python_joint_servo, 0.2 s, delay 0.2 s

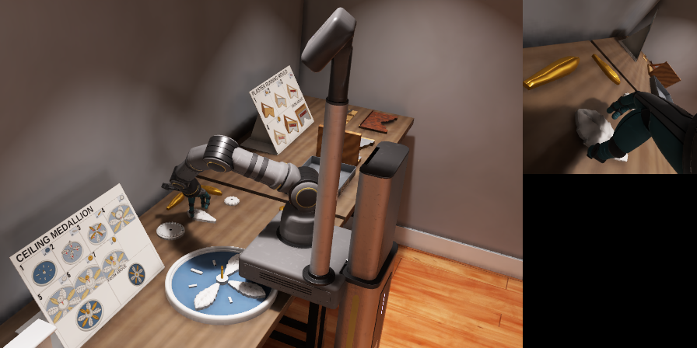R joints -31 62 -43 93 0 40 98, 502 -119 29, -1 0 -100, -5 -100 0, 59, tips 13 4 105, 18 76 106, 3 75 105. Torso joints 586. Base. Camera -449 1361 1146, 38 -79 -48, -89 -45 4
arm.servo_j([-0.541, 1.078, -0.745, 1.618, 0.000, 0.698, 1.711])
arm.gripper.move(0.059)
arm.move_thumb(0.013, 0.004, 0.105)
arm.move_index(0.018, 0.076, 0.106)
arm.move_middle(0.003, 0.075, 0.105)
torso.move(0.586)
base.move(0.000, 0.000, 0.000)

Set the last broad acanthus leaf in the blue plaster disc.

arm.servo_j([-0.528, 1.125, -0.728, 1.595, 0.013, 0.675, 1.728])
arm.gripper.move(0.046)
arm.move_thumb(0.013, 0.010, 0.105)
arm.move_index(0.018, 0.070, 0.106)
arm.move_middle(0.003, 0.067, 0.105)
